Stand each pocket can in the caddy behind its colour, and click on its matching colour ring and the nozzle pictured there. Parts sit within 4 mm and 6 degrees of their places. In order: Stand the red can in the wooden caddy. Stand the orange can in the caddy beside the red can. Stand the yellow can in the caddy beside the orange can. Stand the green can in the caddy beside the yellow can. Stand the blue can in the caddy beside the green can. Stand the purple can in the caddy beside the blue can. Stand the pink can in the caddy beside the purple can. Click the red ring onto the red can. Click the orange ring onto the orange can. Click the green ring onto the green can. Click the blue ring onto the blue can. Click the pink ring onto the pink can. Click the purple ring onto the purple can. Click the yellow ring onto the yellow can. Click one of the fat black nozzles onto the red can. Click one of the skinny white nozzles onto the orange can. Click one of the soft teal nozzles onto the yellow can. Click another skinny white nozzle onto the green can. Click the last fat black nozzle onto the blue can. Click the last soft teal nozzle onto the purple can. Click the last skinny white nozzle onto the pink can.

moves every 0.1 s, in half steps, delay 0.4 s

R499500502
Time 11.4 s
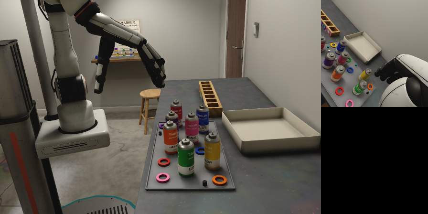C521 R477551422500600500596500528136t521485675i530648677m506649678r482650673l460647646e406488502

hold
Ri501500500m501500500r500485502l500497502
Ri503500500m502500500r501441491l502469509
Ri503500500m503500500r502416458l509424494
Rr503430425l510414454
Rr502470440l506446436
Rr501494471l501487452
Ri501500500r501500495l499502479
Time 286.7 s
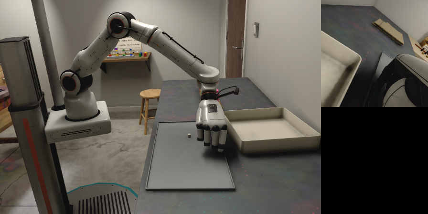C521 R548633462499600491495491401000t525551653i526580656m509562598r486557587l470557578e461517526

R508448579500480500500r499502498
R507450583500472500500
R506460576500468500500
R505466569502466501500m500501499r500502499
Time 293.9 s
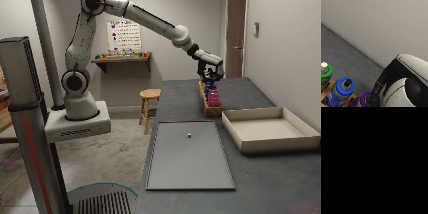C521 R562597567510600500599490494000t524557652i527573654m509562600r486557590l470556581e430494549

Rm500500496r499501496l500501497
Rm500500496r499501496l500501497
R496540498t505525487
R496528498t504517492i503486492m500500502r500500501l501499501
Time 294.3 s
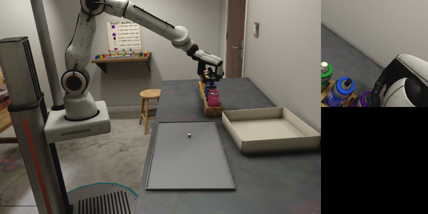C521 R562598567510599501599490494000t524558652i527572653m509562595r486558585l470557577e430494549

R496514498t502501499i500503500m500499507r500500505l501499505
R496502498t501489502i498515503m499500512r500499511l501498509
R495490496t501487503i498516504
R494476490t500488504m499501507r500499506l500499505
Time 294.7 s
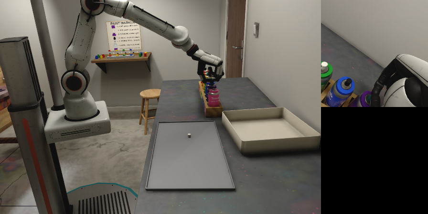C521 R562598567510599501599490494000t524558652i528572653m509562591r486558581l469558573e430494549

R490470480i499505501r500500503l500500503
R480478453m500500502
R469492425
R460506408
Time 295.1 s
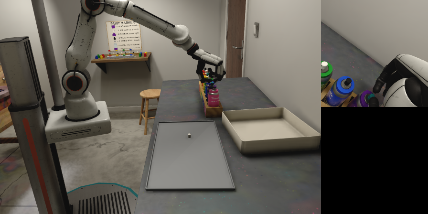C521 R562597566508600500599492494005t525548654i526586656m509562603r486557592l470556582e429494549

R457516404
R458526402
R459528405500498500500
R458532407
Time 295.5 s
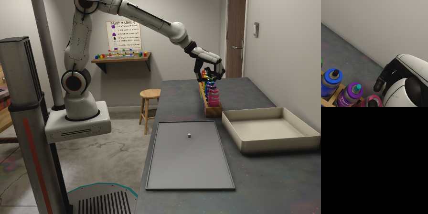C521 R557593555509600500599491494010t524544655i525589656m509562605r486557594l470556585e424491546

R457534409
R457538410
R455540414
R455544418497498501500
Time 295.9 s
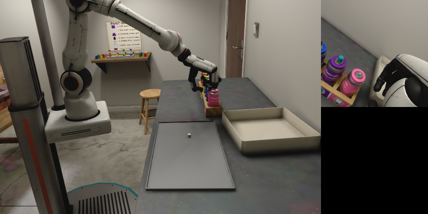C521 R548599534509600500599491495010t524544655i525589656m509562605r486557594l470556585e418490542

R453548418
R452552419
R453556422
R458558431
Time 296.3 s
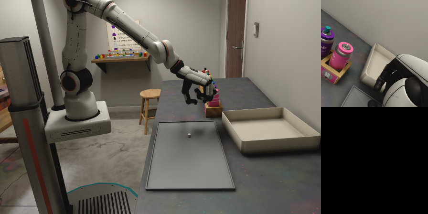C521 R539607515509600500599491495010t524544655i525589656m509562605r486557594l470556585e417490538

R465554443498500499500
R476546462
R485534480
R495518493
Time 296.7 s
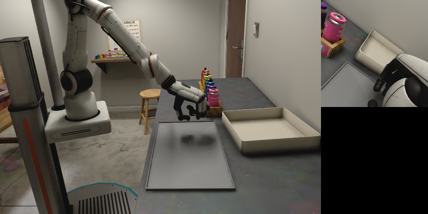C521 R530617499509600500600491495010t524544655i525589656m509562605r486557594l470556585e420491532

hold
hold
hold
hold
